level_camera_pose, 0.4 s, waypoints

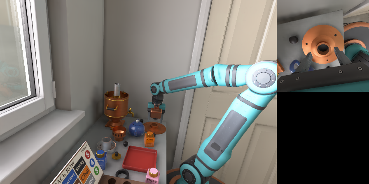R 150 502 984, 0 100 0, 99 0 -13, 70. Camera 558, 2 30 95, 100 -8 0
R538626496500600500599500487070

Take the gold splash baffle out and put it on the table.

R528595497500600500600500492070
